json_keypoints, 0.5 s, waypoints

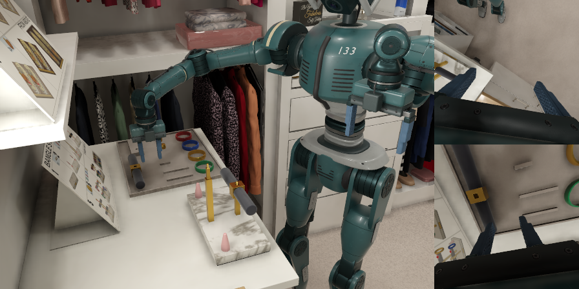R 504 -399 99, 0 0 -100, -93 36 0, 47. L 308 267 336, 0 0 -100, 0 100 0, 110. Base. Camera 1034 617 710, -56 -69 -46, -77 64 -4
{"right": {"points": [504.3, -399.3, 219.3, 535.1, -411.3, 99.2, 472.7, -387.4, 99.4]}, "left": {"points": [307.9, 266.8, 455.6, 307.9, 331.7, 335.5, 308.1, 201.7, 335.6]}, "base": [0.0, 0.0, 0.000]}

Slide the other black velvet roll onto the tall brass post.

{"right": {"points": [533.9, -472.1, 190.2, 565.0, -483.8, 70.2, 502.4, -460.5, 70.3]}, "left": {"points": [308.1, 266.7, 455.4, 308.0, 331.7, 335.4, 308.2, 201.7, 335.5]}}
